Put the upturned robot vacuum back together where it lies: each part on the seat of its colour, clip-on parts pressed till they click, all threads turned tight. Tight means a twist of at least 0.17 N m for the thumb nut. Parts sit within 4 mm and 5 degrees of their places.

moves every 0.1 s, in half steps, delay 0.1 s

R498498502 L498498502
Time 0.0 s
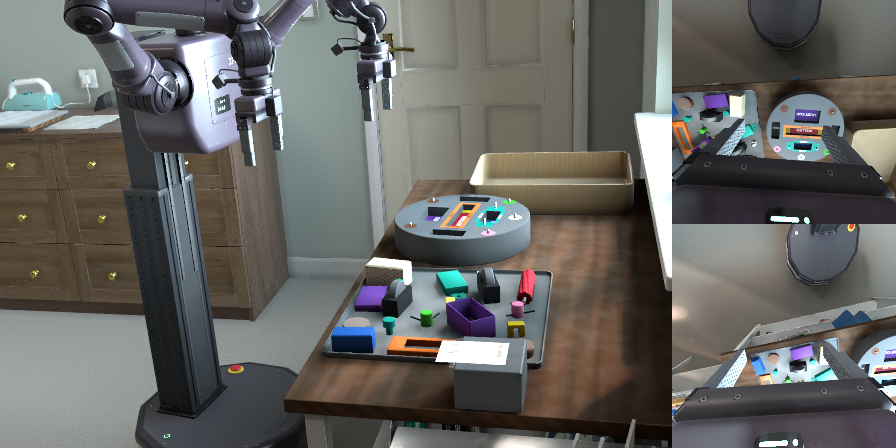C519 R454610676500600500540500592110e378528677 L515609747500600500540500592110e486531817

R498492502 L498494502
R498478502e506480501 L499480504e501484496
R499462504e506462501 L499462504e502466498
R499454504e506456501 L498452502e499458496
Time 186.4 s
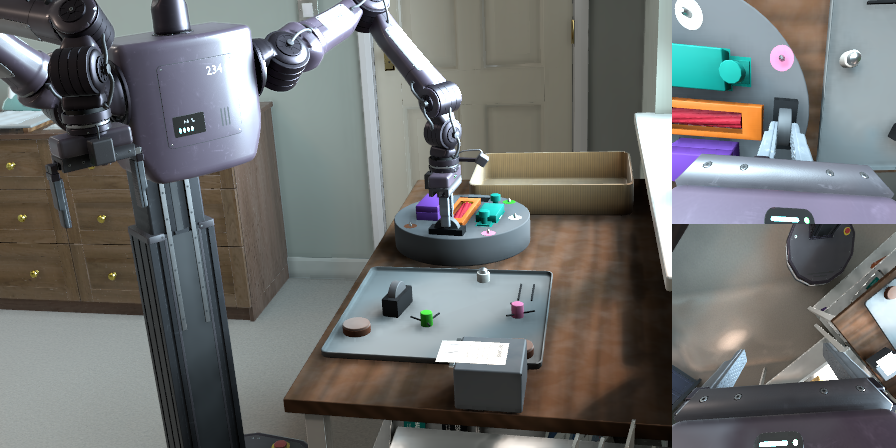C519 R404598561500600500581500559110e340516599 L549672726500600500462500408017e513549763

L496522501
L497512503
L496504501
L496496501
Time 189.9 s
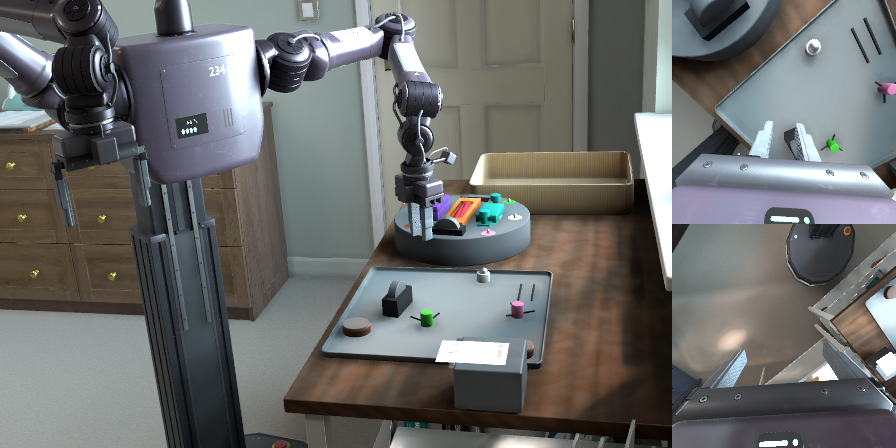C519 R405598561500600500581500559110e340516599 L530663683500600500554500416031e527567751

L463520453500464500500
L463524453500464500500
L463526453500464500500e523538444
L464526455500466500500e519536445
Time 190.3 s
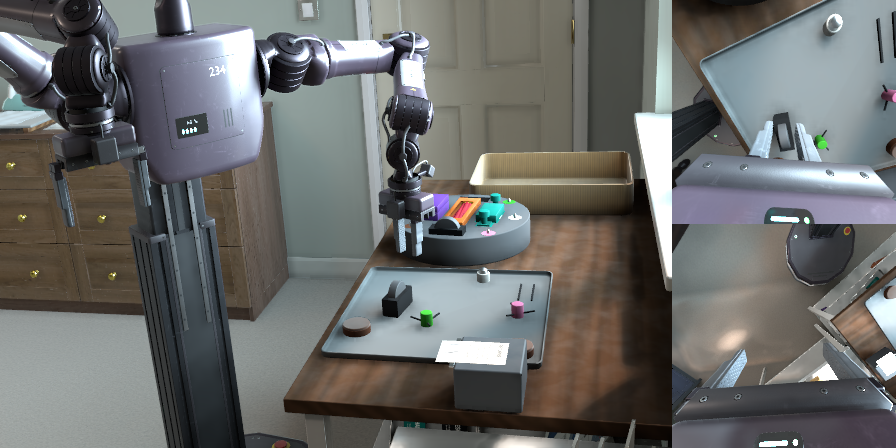C519 R405598561500600500581500559110e340516599 L522668672500600500576500435031e532576740

L469522462500472498500
L474520475500478500500
L483514485498486500500
L492508493498494500500
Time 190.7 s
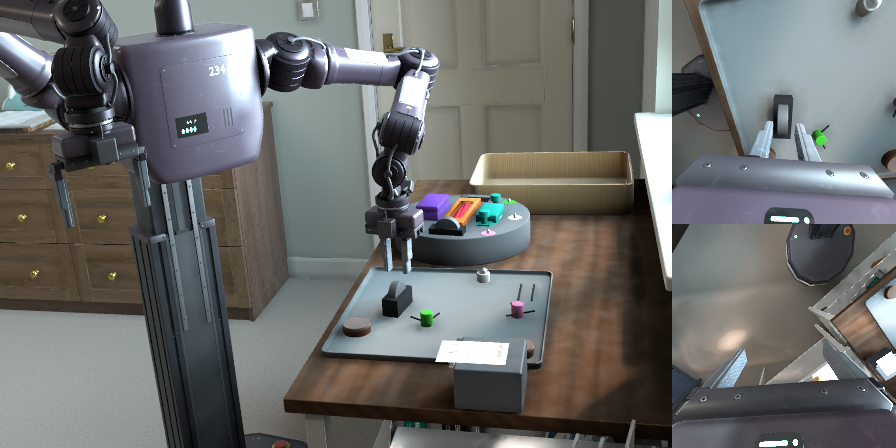C519 R405598561500600500581500559110e340516599 L516673663500600500588500453031e535584730

L498504498500498500500
hold
L498500502
hold
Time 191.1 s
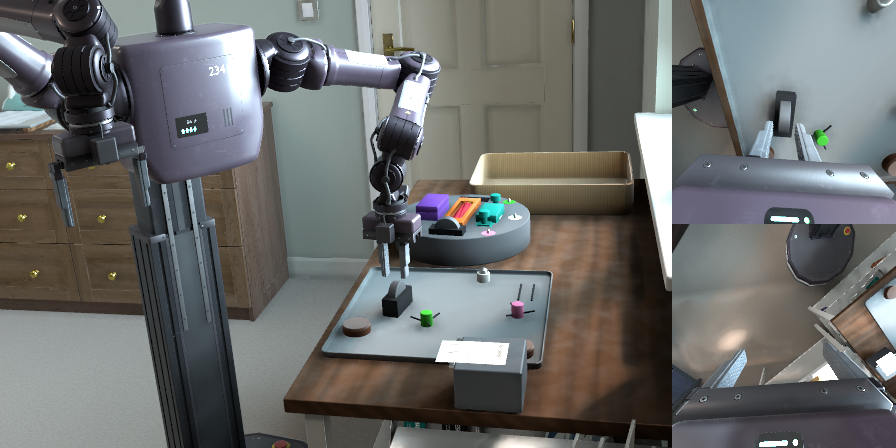C519 R405598561500600500581500559110e340516599 L515675662500600500590500456031e535585729

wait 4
L500500502
hold
L500500502
hold
hold
L498508502
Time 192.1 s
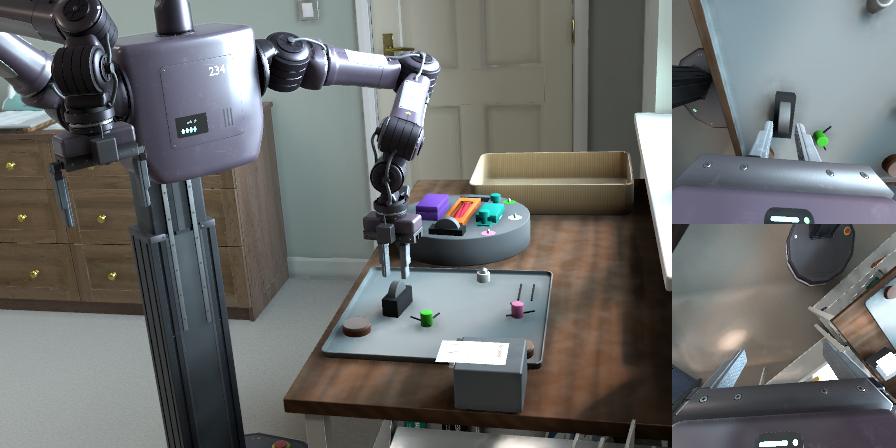C519 R405598561500600500581500559110e340516599 L515675662500600500590500456031e535585729

L498518502
L500526502
L500528502
L498524500
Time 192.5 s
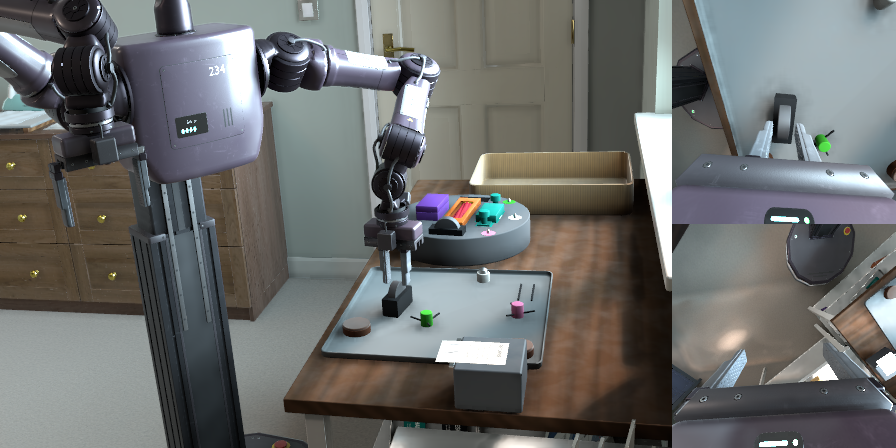C519 R405598561500600500581500559110e340516599 L515680662500600500590500456031e535587729

L498516500
L498506502
L498500502
hold
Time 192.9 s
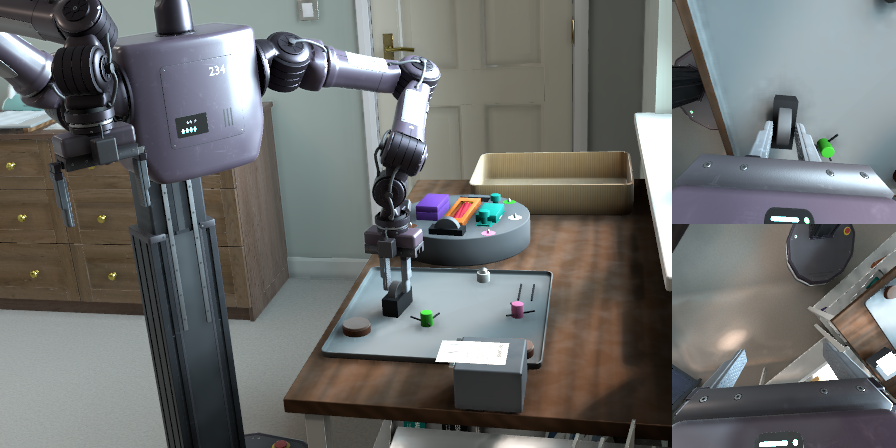C519 R405598561500600500581500559110e340516599 L515683662500600500590500456031e535587728

L498498502500500500469
hold
hold
L500500500
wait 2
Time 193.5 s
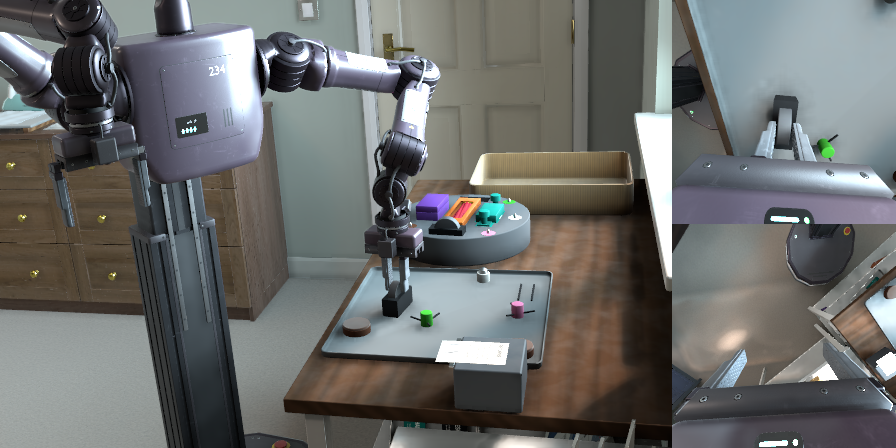C519 R405598561500600500581500559110e340516599 L515683662500600500590500456018e535587728

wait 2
L498496502
L498490502
L498480500
L498454500
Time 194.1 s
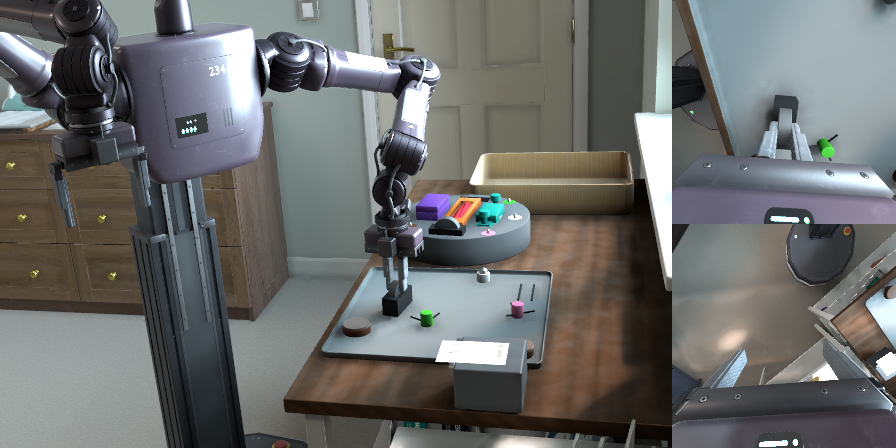C519 R405598561500600500581500559110e340516599 L515682662500600500590500456017e535587729

L500430502
L503414505500502500500
L507414513500504500500e503458516
L514426526500510500500
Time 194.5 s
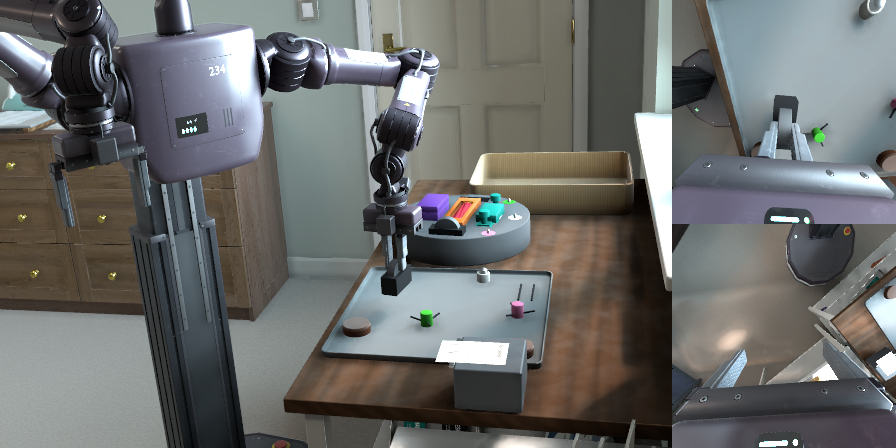C519 R405598561500600500581500559110e340516599 L516668663500600500589500455017e535582731

L522442534500514500500
L527452541500516500500e485458546
L539464559500522500500
L551478575500528500500
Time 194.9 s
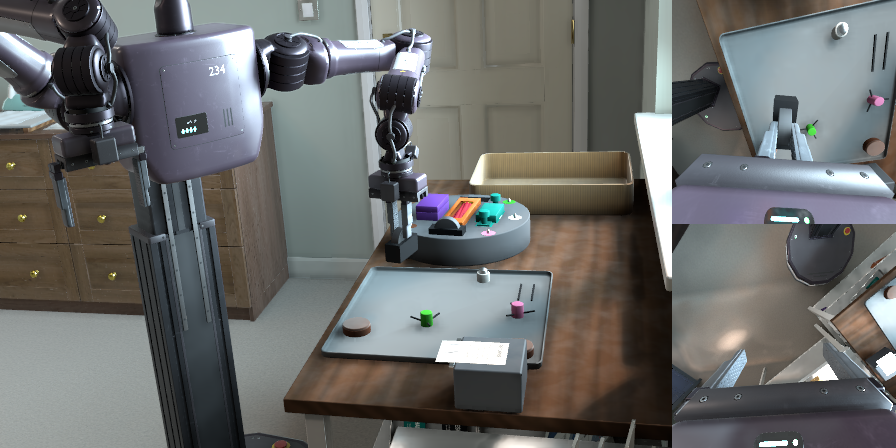C519 R405598561500600500581500559110e340515599 L522653671500600499584500445017e531570744

L554490587500532500500e449470578
L554496589500532500500e444480573
L552498587500532500500e445474559
L550498589502534498500e449458546
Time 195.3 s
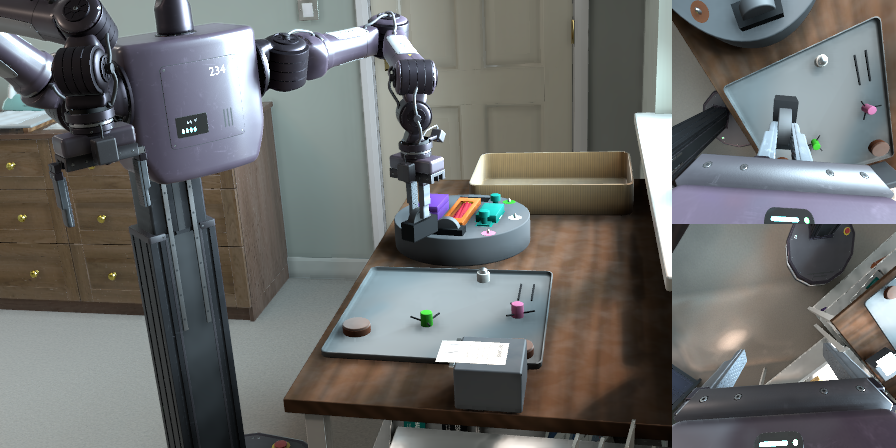C519 R405598562500600500581500559110e340516599 L532652688499600500570500429017e521565758

L550498591502534498500
L548498590500534498500
L546498590500534500500
L545498593500534500500
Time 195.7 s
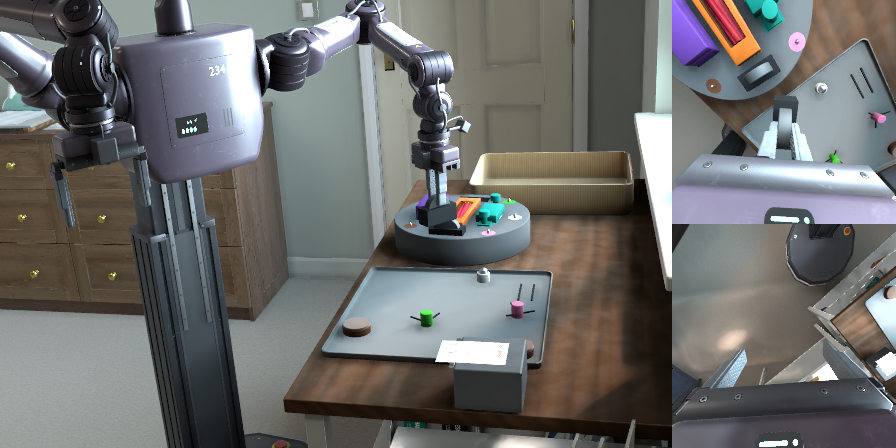C519 R405598561500600500581500559110e340516599 L544652707500600500550500413017e509556767

L542498591500532500500
L540498592500532498500
L541496593502534498500e479486509
L539496594502534500500e487490505
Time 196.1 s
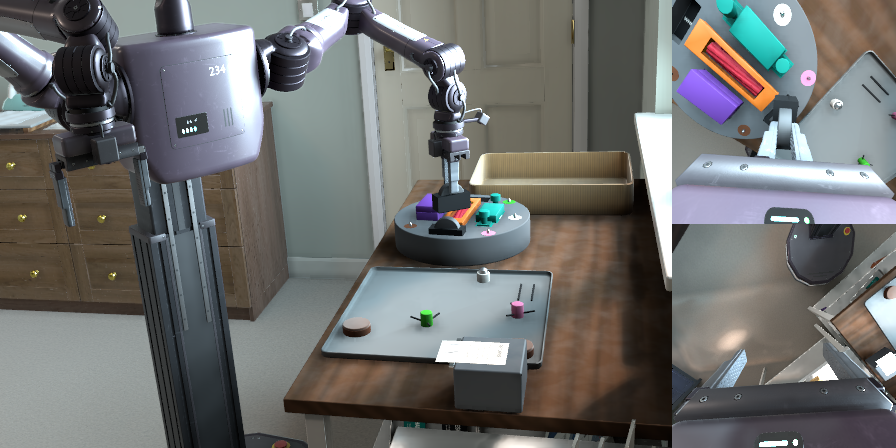C519 R405598561500600500581500559110e340516599 L553652728500600499527500404017e502550771

L535498595500534500500e494488499
L535498595500534500500e499486496
L535496595500534498500e503488495
L531498598502532498500e510492492
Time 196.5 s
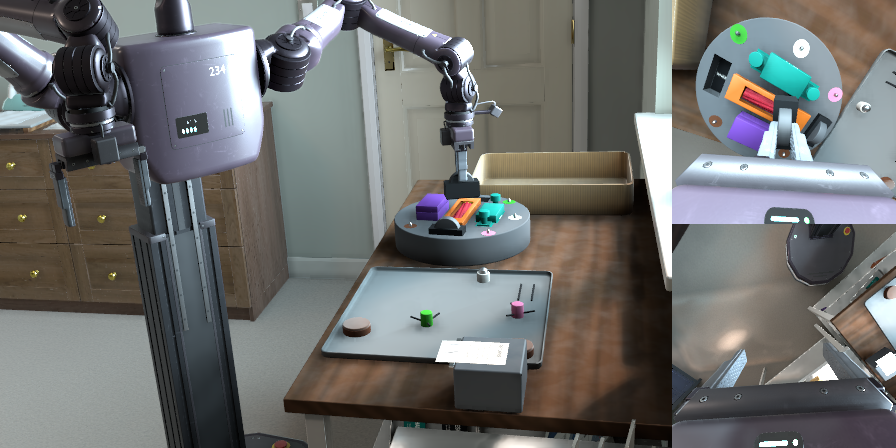C519 R405598561500600500581500559110e340516599 L563652752499600500498500400017e500547771

L529498598502532500500e516494488
L529498594500534500500
L525498587500530498500
L518502576502524498500
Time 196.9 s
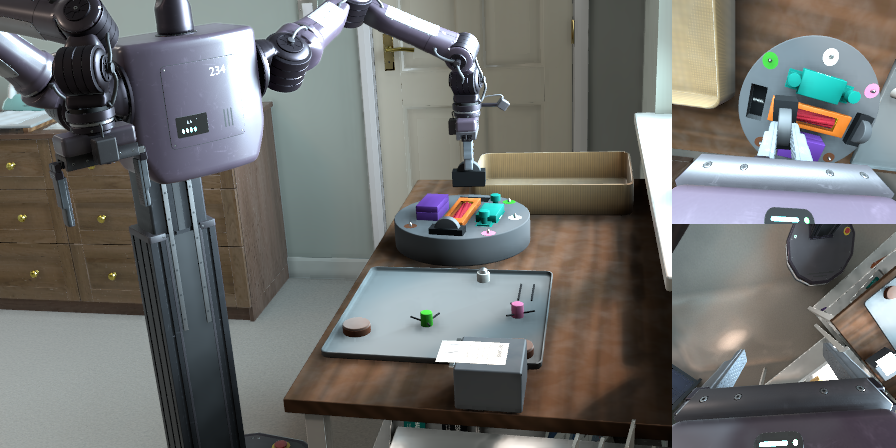C519 R405598561500600500581500559110e340516599 L570652774500600499473499404017e504546768

L511514553502518500500
L507528531500512500500
L503542514
L498546502
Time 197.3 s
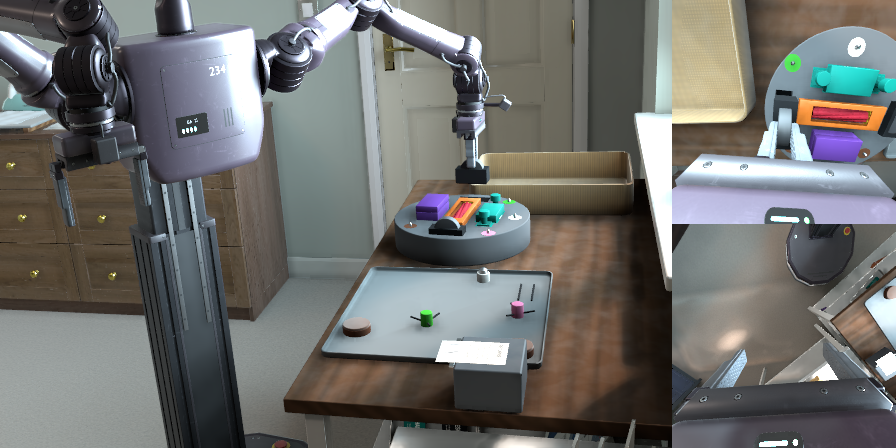C519 R405598562500600500581500559110e340516599 L573656784500600500462500407017e508549766

L498534500
L498518500
hold
L496498499
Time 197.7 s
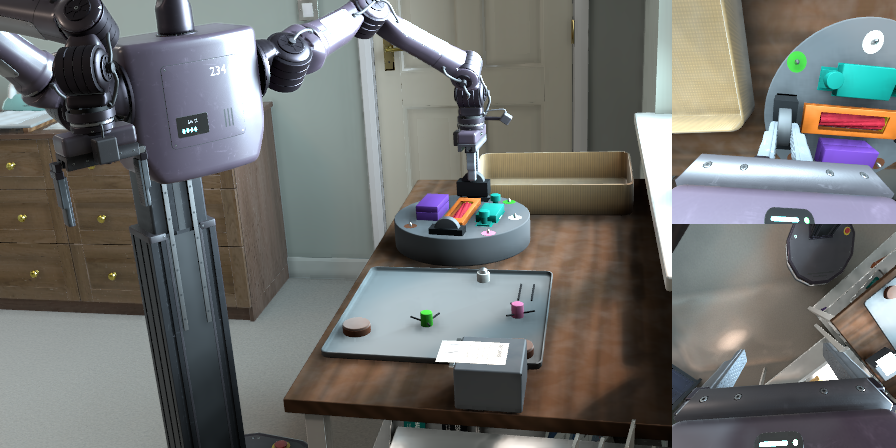C519 R405598561500600500581500559110e340516599 L573664784500600500462500408017e511553765

hold
hold
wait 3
L496496499
hold
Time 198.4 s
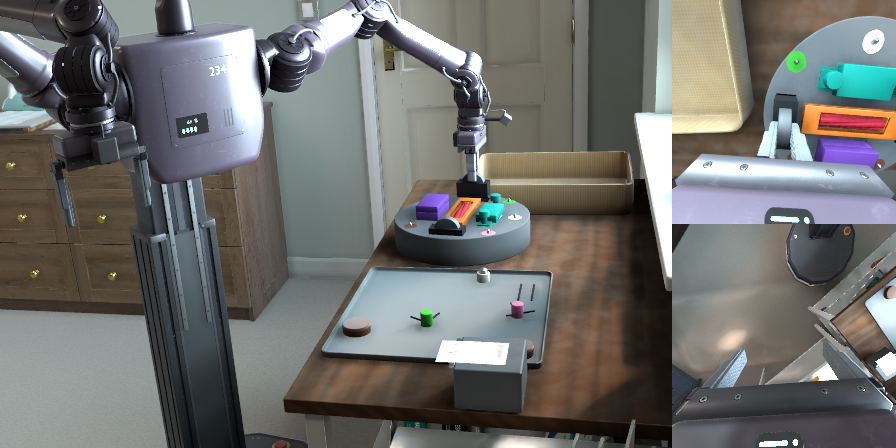C519 R405598561500600500581500559110e340516599 L573664784500600500462500408017e511553765

hold
hold
L498504500
L498510500
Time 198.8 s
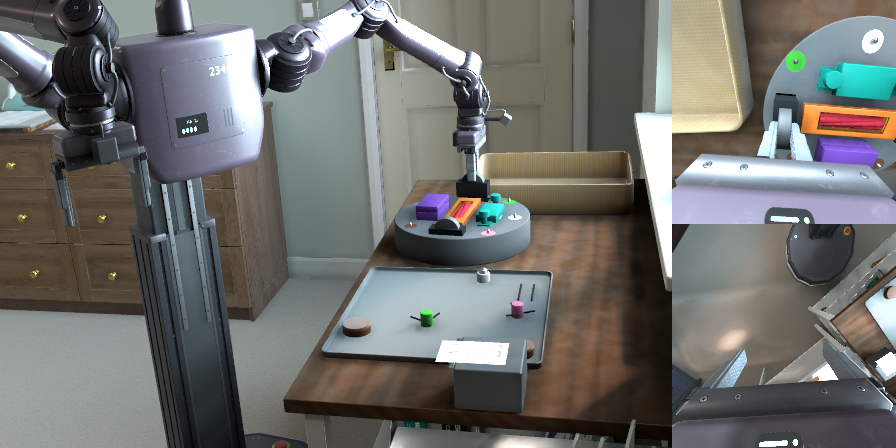C519 R405598561500600500581500559110e340516599 L573664784500600500462500408017e511553765

L498510498
L498510500
L498514500
L498518500
